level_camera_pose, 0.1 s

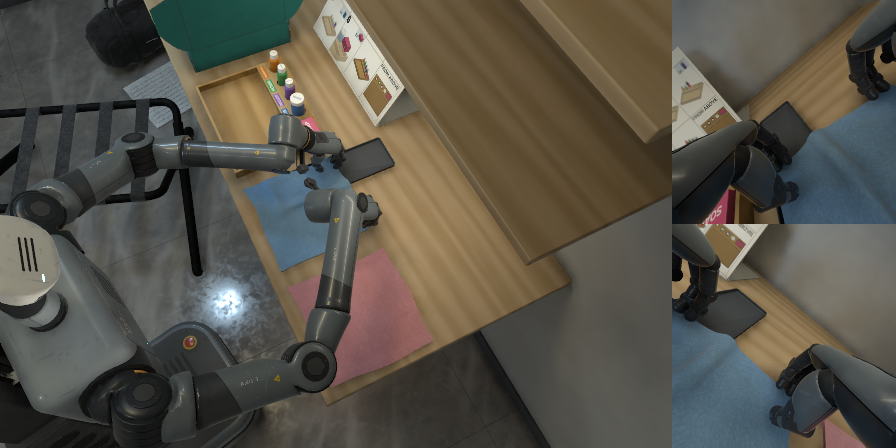R 82 1188 580, 1 100 0, 90 -1 43, 23, tips 17 27 123, 25 67 125, 6 67 125, -13 40 67. L 1 1183 741, 0 100 0, -90 0 -43, 24, tips 17 -27 124, 25 -67 125, 6 -67 124, -13 -40 66. Base. Camera 1207, 2 90 43, 100 -2 0
R520797395501600500590499543023t500500500i500500500m500500500r500500500 L500796435500600500410500457024t500500500i500500500m500500500r500500500 B500500500

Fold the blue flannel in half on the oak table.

R520798395500600500590500543024t500501500i500501500m500501501 L500796435499600500410499457024r500500499
